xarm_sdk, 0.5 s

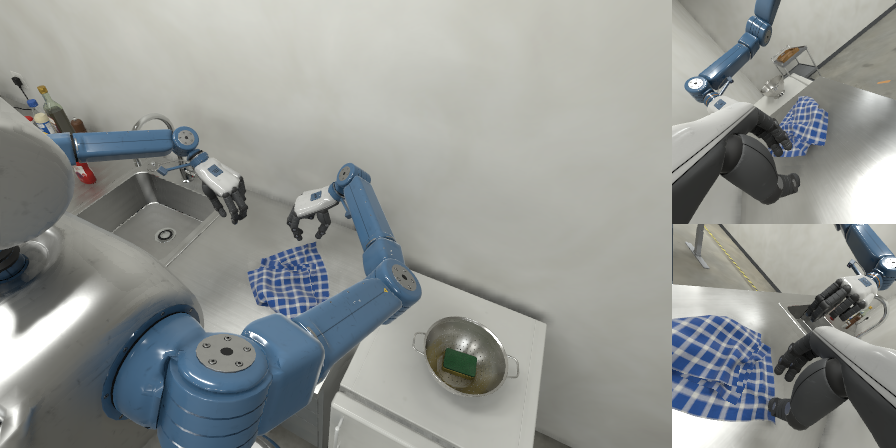R 752 14 180, -2 7 -100, -42 90 7, 42, tips 21 33 176, 36 96 179, 8 97 178, -14 57 92, -30 56 82. L 660 271 232, -3 -17 -98, 9 98 -17, 43, tips 21 -34 177, 34 -99 178, 9 -99 178, -14 -57 94, -30 -56 84. Camera -10 -437 1149, 63 29 -72, 45 -89 3
right.set_servo_cartesian([752.2, 14.1, 180.4, 175.9, 0.5, -155.0])
right.set_gripper_position(261)
right.move_thumb(20.8, 33.3, 176.3)
right.move_index(35.7, 96.4, 179.0)
right.move_middle(8.2, 96.5, 178.3)
right.move_ring(-14.0, 56.8, 91.7)
right.move_little(-30.4, 56.4, 81.8)
left.set_servo_cartesian([659.9, 271.2, 231.8, -170.0, -0.6, 174.8])
left.set_gripper_position(270)
left.move_thumb(21.4, -34.0, 176.6)
left.move_index(33.7, -98.7, 178.1)
left.move_middle(8.5, -98.6, 177.6)
left.move_ring(-14.0, -57.3, 93.6)
left.move_little(-30.1, -55.5, 84.4)

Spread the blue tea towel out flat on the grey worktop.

right.set_servo_cartesian([752.9, 25.5, 143.3, 178.0, 0.5, -149.8])
right.set_gripper_position(323)
right.move_thumb(20.9, 29.5, 176.2)
right.move_index(34.5, 103.2, 178.7)
right.move_middle(8.5, 102.8, 177.5)
right.move_ring(-14.0, 57.6, 93.4)
right.move_little(-29.7, 55.4, 84.2)
left.set_gripper_position(271)
left.move_thumb(21.6, -34.1, 176.6)
left.move_index(33.9, -98.8, 177.9)
left.move_middle(8.5, -98.9, 177.5)
left.move_ring(-14.1, -57.7, 93.1)
left.move_little(-30.3, -55.9, 84.2)
